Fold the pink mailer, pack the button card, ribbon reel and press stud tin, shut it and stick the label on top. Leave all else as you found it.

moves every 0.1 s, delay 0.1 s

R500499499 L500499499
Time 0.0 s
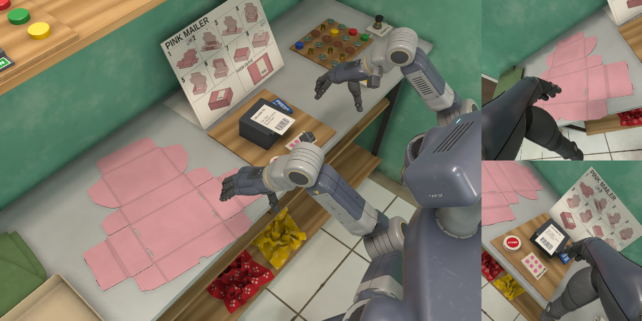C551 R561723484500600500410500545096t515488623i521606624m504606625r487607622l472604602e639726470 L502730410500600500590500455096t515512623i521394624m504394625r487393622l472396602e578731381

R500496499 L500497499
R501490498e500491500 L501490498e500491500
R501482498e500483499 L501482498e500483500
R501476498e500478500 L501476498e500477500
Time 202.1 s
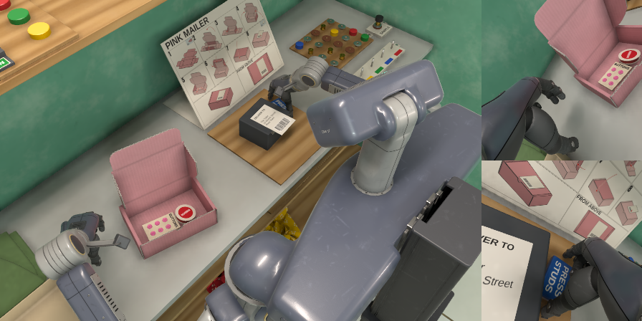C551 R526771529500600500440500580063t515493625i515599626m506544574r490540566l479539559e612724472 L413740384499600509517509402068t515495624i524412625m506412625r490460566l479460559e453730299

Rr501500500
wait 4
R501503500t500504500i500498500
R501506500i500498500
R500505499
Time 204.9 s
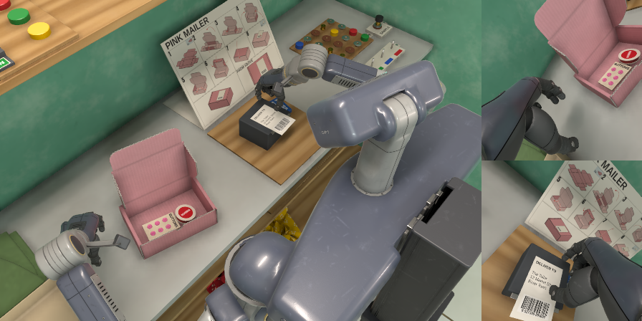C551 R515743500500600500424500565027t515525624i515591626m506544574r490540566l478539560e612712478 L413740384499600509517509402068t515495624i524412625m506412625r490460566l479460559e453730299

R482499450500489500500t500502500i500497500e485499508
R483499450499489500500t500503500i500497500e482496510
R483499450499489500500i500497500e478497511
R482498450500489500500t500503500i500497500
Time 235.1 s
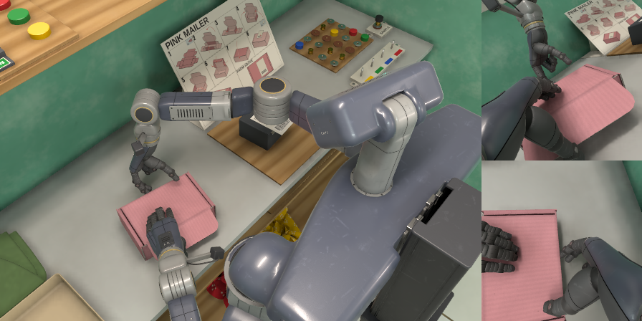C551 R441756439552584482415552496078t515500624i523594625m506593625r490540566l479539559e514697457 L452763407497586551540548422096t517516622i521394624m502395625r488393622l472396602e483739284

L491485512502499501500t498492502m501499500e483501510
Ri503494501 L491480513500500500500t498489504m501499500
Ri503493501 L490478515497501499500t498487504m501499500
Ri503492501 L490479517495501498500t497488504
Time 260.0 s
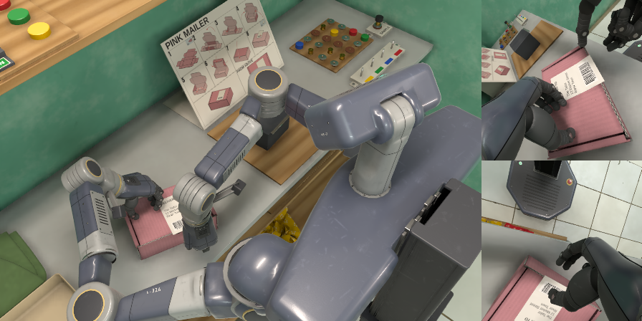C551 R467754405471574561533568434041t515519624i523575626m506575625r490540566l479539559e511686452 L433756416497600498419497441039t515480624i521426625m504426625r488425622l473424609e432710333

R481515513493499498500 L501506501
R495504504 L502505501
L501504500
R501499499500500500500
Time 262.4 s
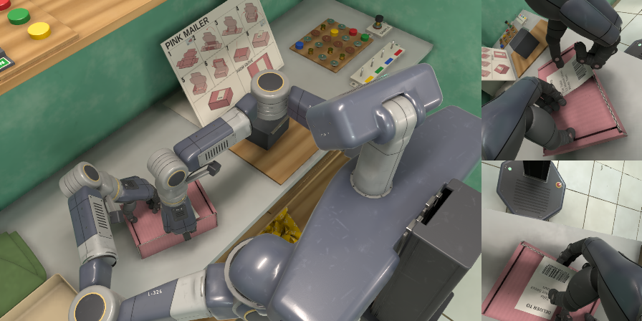C551 R458753413478580555531559426044t515519624i523575626m508582626r490540566l479539559e512690455 L432757417498600499419498441040t515480624i521425626m503426625r488425622l473424609e433711332

Rm498487497 Li501500500
Rm498486497 Lm501496502
Rm500497499
Rm500504501 Li500501500
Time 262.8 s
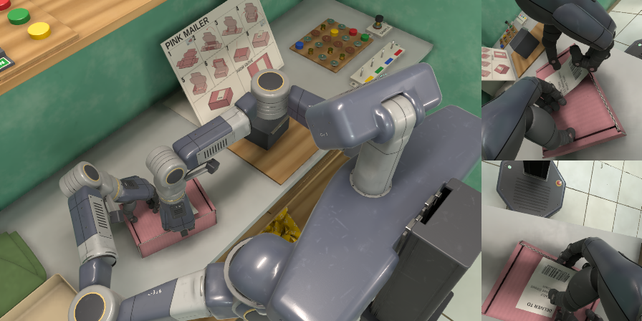C551 R457753415478580556530560426038t515519624i523575626m506569624r490540566l479539559e513690455 L432757417498600499419498441040t515480624i521424626m504426625r488425622l473424609e433711332

Rm501506502
R501499501 Li500502500
R500498503
R499498504m500501500
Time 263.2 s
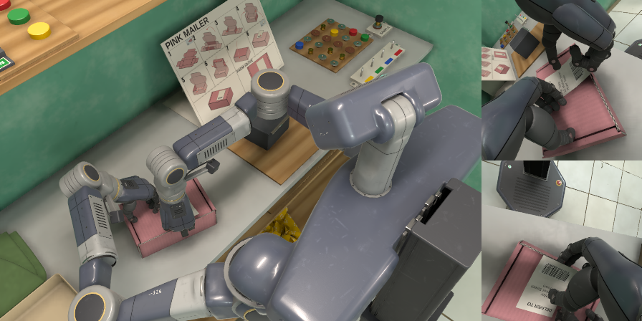C551 R457753415478580556530560426040t515519624i523575626m507574626r490540566l479539559e513690455 L432757417498600500419498441040t515480624i521425626m504426625r488425622l473424609e433711332

R499498504 Li500502500
R499499504
R499499504 Lm501496501
R500500503
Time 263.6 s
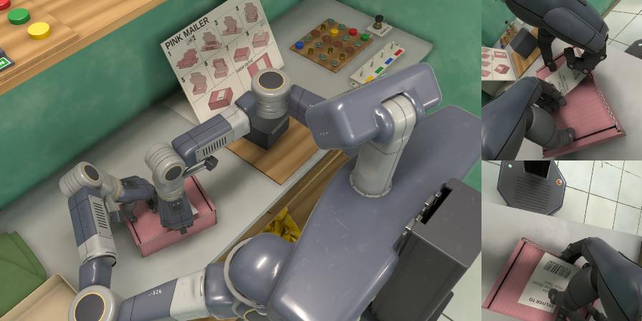C551 R456753417478580556530560426041t515519624i523575626m506575625r490540566l479539559e513690456 L432757417498600500419498441039t515480624i521426626m504426625r488425622l473424609e433711332

Li500501499
Lm501497501
hold
R501499500t500502500i500497500m500497500
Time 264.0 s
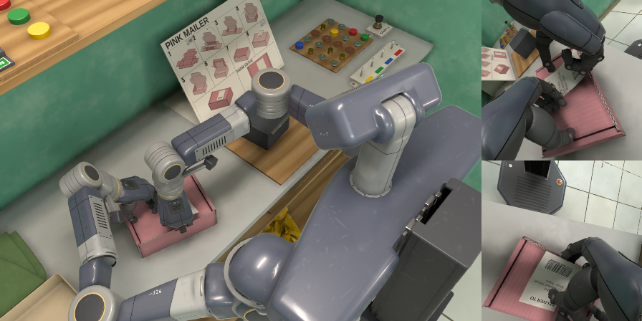C551 R455753417478580556530560426041t515519624i523575626m506575625r490540566l479539559e513690456 L432758417498600499419498441039t515480624i521427625m504425625r488425622l473424609e433711332

R501499500501500500500t500505500i500494500m500495500 L502500499499498501500i500499501
R501499499502500501500m500495500 L502496499499495500500
R501498498502500501500t500504500i500494500m500495500 L499493499499496500500m500498502
R502498498502500501500t500503500i500494500m500495500e498496497 L495493497m499501500
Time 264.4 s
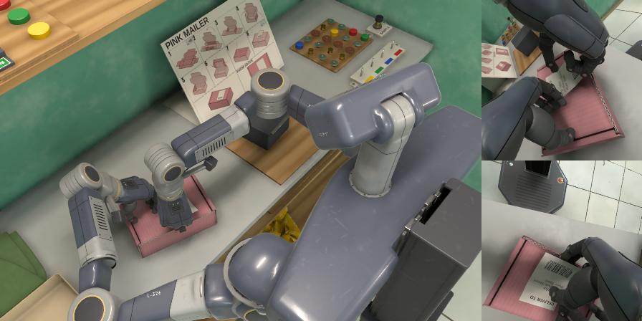C551 R455752417477579557530562427031t515523624i523569626m506570625r490540566l479539559e513690456 L432757416498600499422498437041t515480624i521426626m505423626r488425622l473424609e433711331

R502498499502500501500t500503500i500494500m500495500e499496498 L492495495m499503499
R502498498502500501500t500503500i500494500m500495500e499497498 L490498494
R502498498502500501500t500504500i500494500m500494500e499498498 L493502496
R502499498502500501500t500504500i500494500m500494500e499499498 L497505498
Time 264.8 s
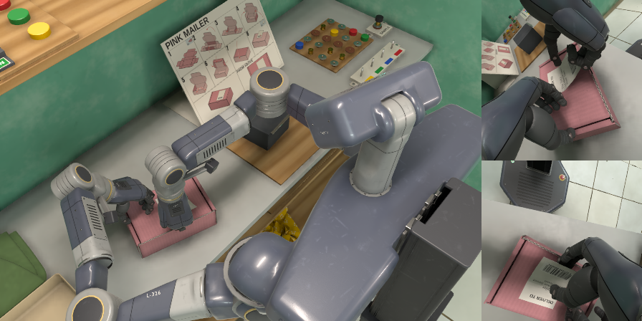C551 R455752416476577560529564429021t515526624i523562626m506564626r490540566l479539559e512688455 L428755414497600498422497437040t515480624i521426626m504426626r488425622l473424609e433709330

R502499499502500501500t500504501i500494500m500494500e499499498 L500507499
R502498499502500501500t500504500i500494499m500494499 L501507500
R502499499502500501500t500505500i500493500m500494500
R501499499502500501500t500506500m500495500 L501504499
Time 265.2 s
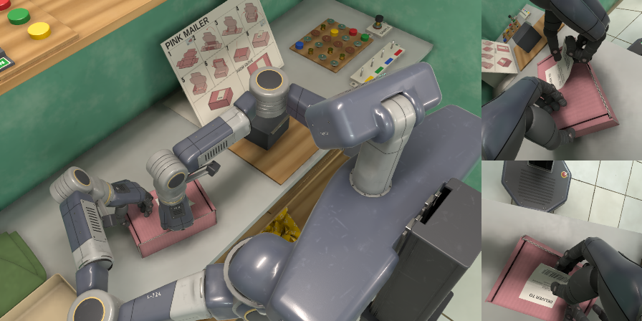C551 R456751416475574562528567431009t515531625i524555625m506556625r490540566l479539559e512687454 L428758414498600499422497437039t515480624i521427626m504427625r488425622l473424609e433711330

R501500499502500501500t500505500m500495500 Li500499500
R501501498502500501500t500505500i500498499
R502501498502500501500t500506500
R502500498502500501500t500502499i500498499
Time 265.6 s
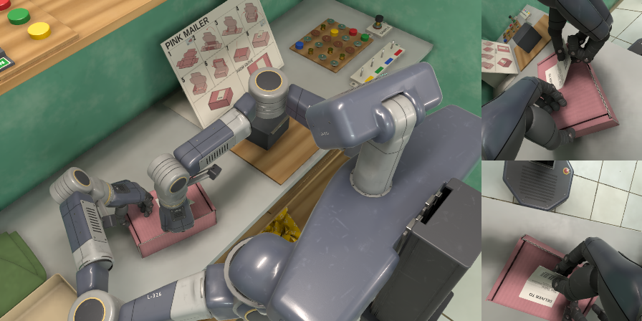C551 R456751415474572564527569433000t515537625i524550626m507552626r490540566l479539559e511687453 L428758414498600499422498437039t515480624i521427625m504427625r488425622l473424609e433711330

Rt500506498i499495499m499496498r500500499
R501499500t501511496i498493498m499493496r500500497l500501498 Lm500499501
Rt501515495i498492498m499492496l501500497
Rr500500497l501501497
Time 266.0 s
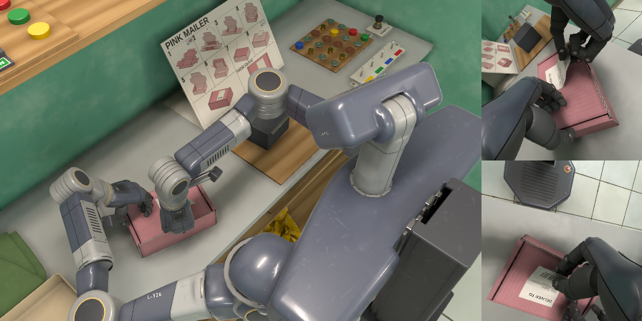C551 R456751415474571565526571434000t515538625i524548625m506550625r490541564l479539558e511686452 L428758414498600499422498437039t515480624i521427625m504427625r488425622l473424609e433711330

R501499500r500500497l501501497 Li499498500
Rr500500497
Rr500500497l500500498
Rr500500497l500500498
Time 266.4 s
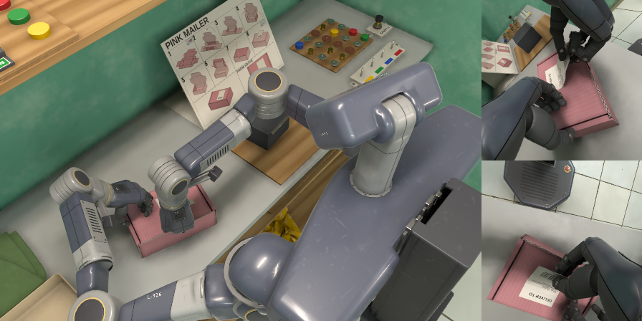C551 R456751415474571565526570434000t515538624i524548625m506550625r490541561l479540555e511686452 L428758414498600499422498437039t515480624i521426625m504426625r488425622l473424609e433711330

Lm500498502
R501498499r500501497l500501498
Li500499501
hold
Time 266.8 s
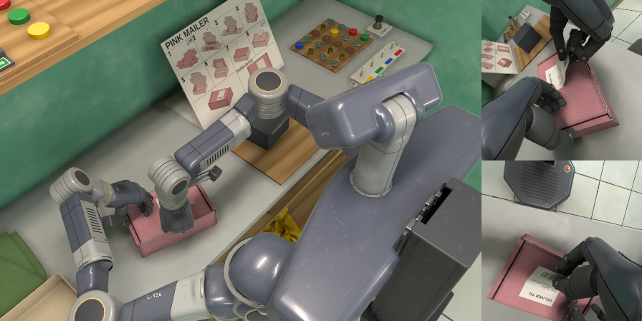C551 R456751415474571565526570434000t515538625i524548625m506550625r490541558l479540552e511686452 L428758414498600499422498437039t515480624i520426625m504427625r488425622l473424609e433711330

Li501499501
Ri497493497r499501499l500501499 Li501499500
R501497500501500500500
R501492502 Lm500497501
R500488505502500501500
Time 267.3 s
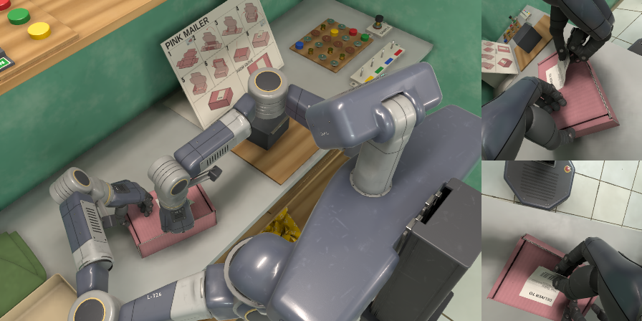C551 R456751415474571566527571435000t515538624i523548625m506550625r490542556l478542551e511686452 L428757414498600499422498437039t515480624i521426626m504427625r488425622l473424609e433711330

R499485507502500501500
R497484508503500501500
R496486509504500501500 Li500501500
R496486509504500502500e501488498
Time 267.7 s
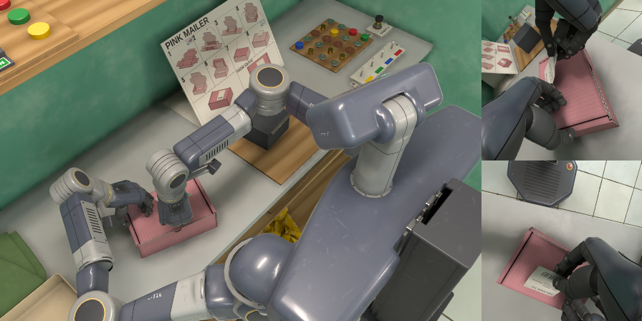C551 R455745418473568568526573437000t515538624i523548625m506550625r490542556l478542551e511683452 L428758414498600499422498437040t515480624i521425626m504426625r488425622l473424609e433711330

R496486509505500503500
R496486508507500503500
R497487506508500503500 Lm499497502
R499487504508500503500 L500504500
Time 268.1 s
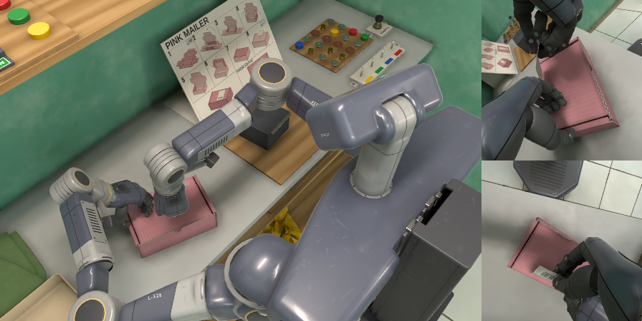C551 R452739422470561573523579443000t515538624i523548625m506550625r490542556l478542551e512678451 L428758414498600499422498437039t515480624i521426626m505426625r488425622l473424609e433711330

R501488501508500503500
R503490496509500503500
R505495492509500504500 Lm499497501
R506498490507500503500 Li499501499
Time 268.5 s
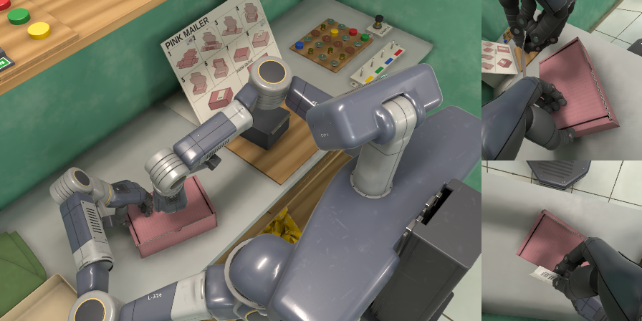C551 R452733422468550580519587454000t515538624i523548625m506550625r490542556l478542551e511675447 L428758414498600499422498437039t515480624i521426626m504426625r488425622l473424609e433711330

hold
R502500499
Lm499497502
Li501499501
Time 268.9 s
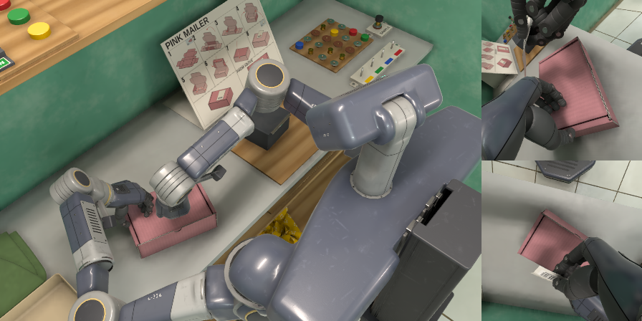C551 R453732420467544583517590460000t515538624i523548625m506550625r490542556l478542551e509674445 L428758414498600499422498438039t515480624i520427625m504426625r488425622l473424609e433711330

Rt502515495r500501499
hold
R500500501
hold
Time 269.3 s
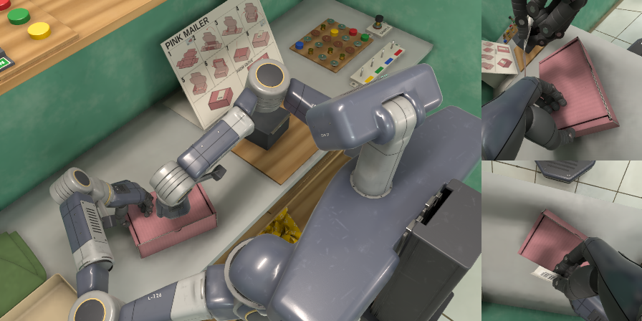C551 R453732420467544583517590459000t515538625i523548625m506550625r490543556l478542551e509674445 L428758414498600499422498437039t515480624i521426625m504426625r488425622l473424609e433711330

hold
hold
R502511498501502501500 L499498500
R503523495502504501500e494510492 L498492500
R504527494e494513493 L496483504m500499501
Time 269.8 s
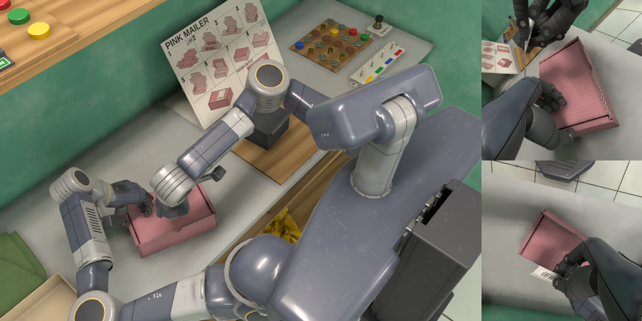C551 R453734419467543584516590460000t515538625i523548625m506550625r490543556l478542551e509675444 L427757414498600499422498437040t515480624i521426626m503425626r488425622l473424609e433711330

R505525494e495513495 L493476509m501502499
R505524496e496512496 L493475518500502501500m501503499
R503521497 L494477525500504501500
R502518499 L502485525499503500500m500501499
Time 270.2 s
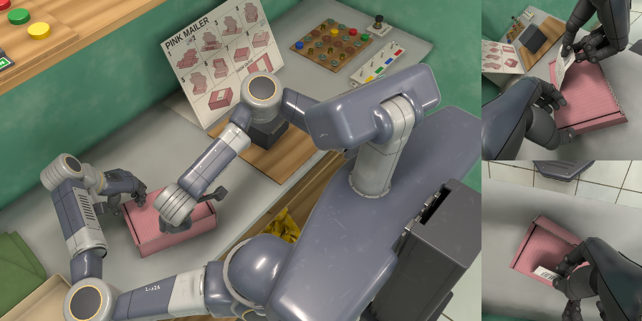C551 R454746417470542585515591461000t515538625i523548625m506550625r490543556l478542551e507680442 L424748418497600499422497438040t515480624i521426626m504425626r488425622l473424609e431705336

R502515499 L512492521e500491521
R502511499 L524498518
R502508499 L535503518
R502504500500501500500 L541509518
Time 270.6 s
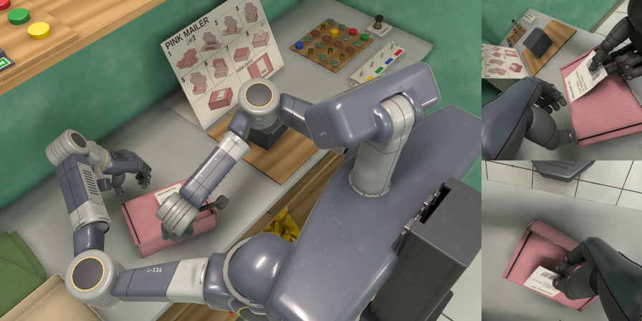C551 R455753417469542585515591460000t515538625i523548625m506550625r490543556l478542551e506684441 L428744428497600498420496440039t515480624i521426626m504426625r488425622l473424609e431702345

R501501501 L540513516e502507508
L531514509
L520513503
L510508500
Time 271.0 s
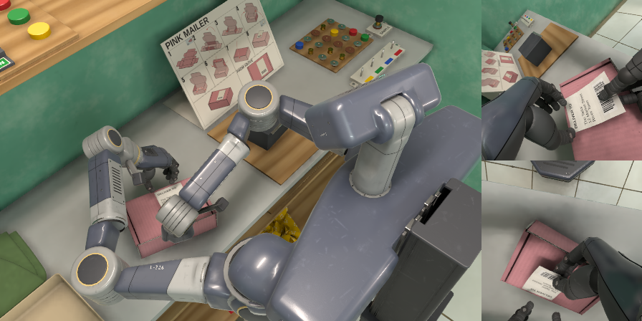C551 R455754417470542586515591460000t515538625i523548625m506550625r490543556l478542551e506685441 L444750435497600497420496440039t515480624i521426626m504426625r488425622l473424609e432705348

hold
L501500500
hold
hold
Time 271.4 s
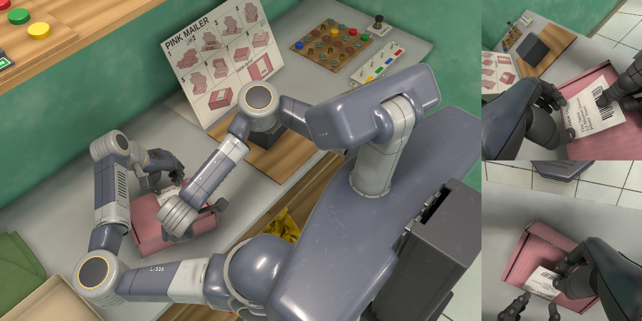C551 R455754417470542586515591460000t515538625i523548625m506550625r490543556l478542551e506685441 L446752435497600498420496440039t515480624i521426626m504426625r488425622l473424609e432707347

hold
R502499498 L502504499501500499500
R503499497 L503509497502500498500
L503511497502500498500
L502510499
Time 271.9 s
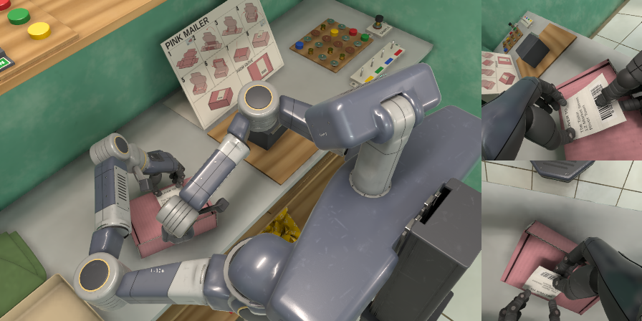C551 R455754416470542586515591460000t515538625i523548625m506550625r490543556l478542551e506685440 L447754434499600499420499440039t515480624i521426626m504426625r488425622l473424609e432709346

L502510499
L502510499
L501508499
L501507499
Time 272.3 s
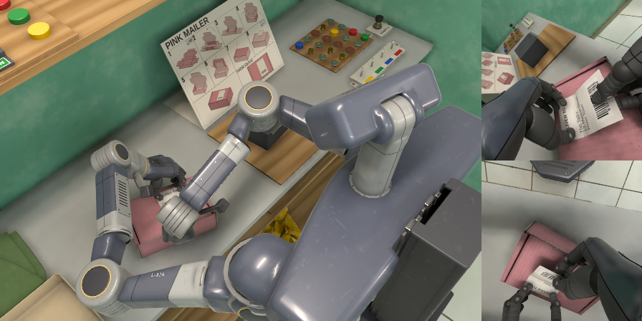C551 R455754416470542586514591460000t515538625i523548625m506550625r490543556l478542551e506685440 L447757434500600501420501440039t515481624i521427625m504427625r488425622l473424609e433712345

L501500498t500499500
L502492496m500499501
L506489490e497492491
R501499501 L510491485e498495486
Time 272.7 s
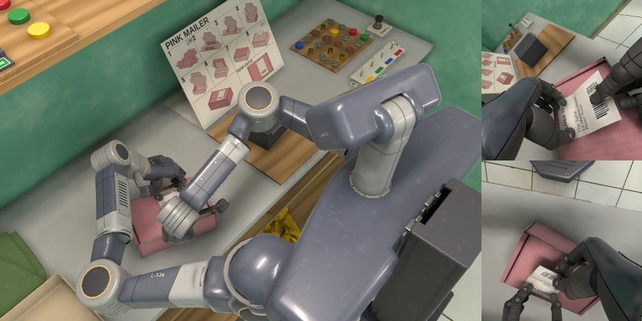C551 R455754416470542586515591460000t515538625i523548625m506550625r490543556l478542551e506686440 L447756433500600500420500440039t515480624i521426626m504426625r488425622l473424609e433711345

L508499486
R501499502 L505508492
L503513497
L502514499
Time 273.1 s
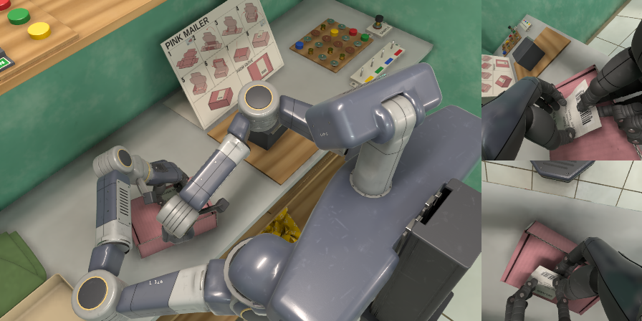C551 R455754416470542586515591460000t515538625i523549625m506550625r490543556l478542551e506685441 L450756428500600500420500440039t515480624i521426626m504426626r488425622l473424609e433711339

R500499502
L501512499
hold
Li500499500
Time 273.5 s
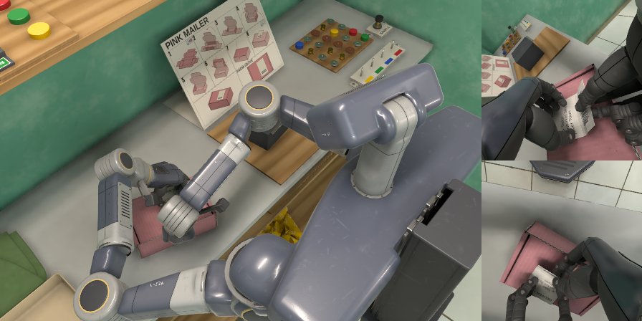C551 R455755416470543585515590460000t515539624i524551626m506551625r490543556l478542551e506686441 L450757428500600501420500440040t514482624i521427625m504426625r488425622l473424609e433712339

Rt500511496i498492497m500494497 Lt501497500
Rt500504499i499497499m500498499
Rt500499500i500501500m500501500 Li499499500
Rt500498500i500503500m500501500 Lt501496500
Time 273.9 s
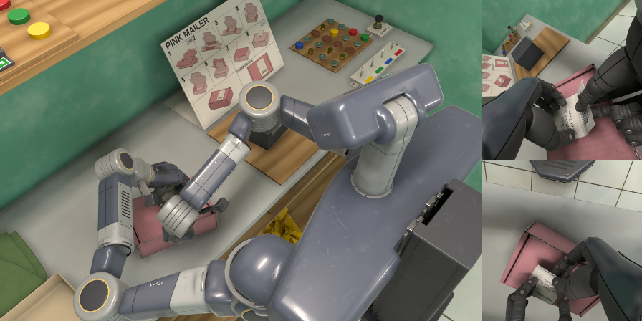C551 R455755416470543585515590460000t516539625i524552626m507552626r490543556l478542551e506686441 L450757428499600501420500440040t514482624i521426625m504426625r488425622l473424609e433712339

R500497501t500496500i500505500m499501499
Rt500497499i499502499m499501498
Rt500489499i499511499m499509497r500498504l500498504 Li501500500
Ri499511499m500510497r500499503l500499503 Lt502495500
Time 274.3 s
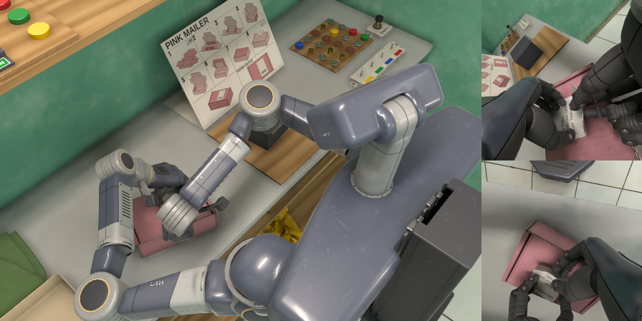C551 R455754417470543585515590460008t516535625i524557626m506559627r490543556l478542551e506685441 L450757428499600500420499440041t514482624i520426625m504426625r488425622l473424609e433712339

Rt499494500i500508499r500498507l501498506
Rt499500501i500502500m500509501r500499504l501499504
Rt500502500i500499500m500510502l500500503 Lt502494500m500500501
Rm500510502r500500502l500500502
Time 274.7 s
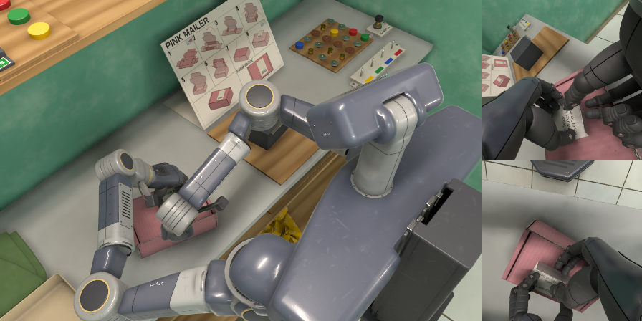C551 R455753417470542586514591460023t515526624i524567625m506562623r490540562l479539556e506685441 L450758428499600501420500440041t515482624i521426625m504426625r488425622l473424609e433713339

R501501500m501511503r500500502 Lt502493500i500501501
R501500500m501511503r500500502
R501499500m501510502r500500502l501500501 Lt502493500
R502499500m500509502r500500502 Lt502493499m500500501
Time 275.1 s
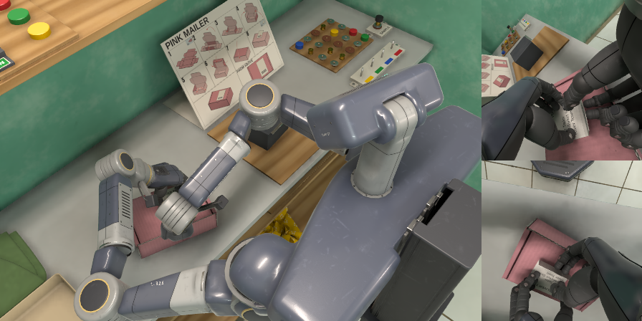C551 R454753417470542586514591460023t515528624i524566625m506566625r490540564l478539558e506685441 L450758428500600501420500440040t515481625i521426626m504426625r488425622l473424609e433713339

R502499500
R501499500m500506502
R501499500m501504501 Lt500498500
Li500499500
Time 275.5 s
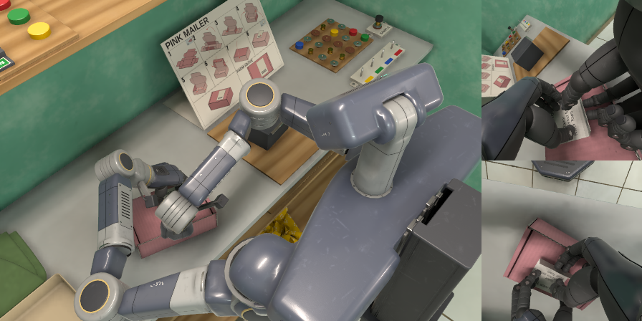C551 R454752418470542586514591460025t515528624i524566625m506570626r490540566l479539559e506684441 L450758428500600501420501440034t516476624i521427626m504427625r488425622l473424609e433713339

Rm500501500 Lt500501500
Rm500500501
Rm500499500 Lt499502500i500499500
R501500500m500498500 Lt499503501
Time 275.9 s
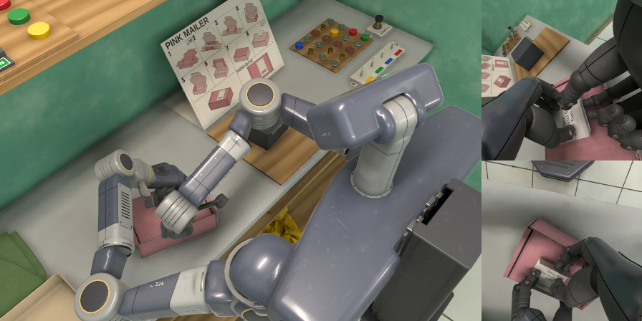C551 R455752417470542586514591460025t515528624i524566625m507571626r490540566l479539559e506684441 L450758428500600501420501440034t516476624i521427625m504427625r488425622l473424609e433713339

R501498499m500498499 Lt499504501i500498500m500498502
R502497498m500497499
R503497496m500497499 Lt498505500i500498500
R504497494 Lt498506500
